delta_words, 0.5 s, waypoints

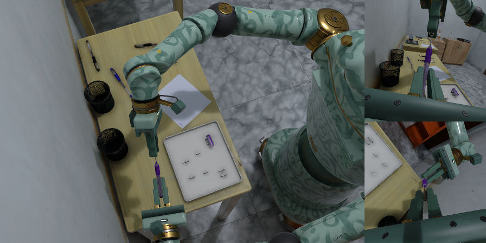R -100 885 284, 7 77 -63, -10 -63 -77, 10. L -91 961 214, -16 6 99, 99 5 16, 10. Base. Camera 1160, -3 92 38, 100 3 0

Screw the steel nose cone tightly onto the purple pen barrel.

R right 3 down 11 near 9 tipnear 2 tipleft 1 close 10 L close 10
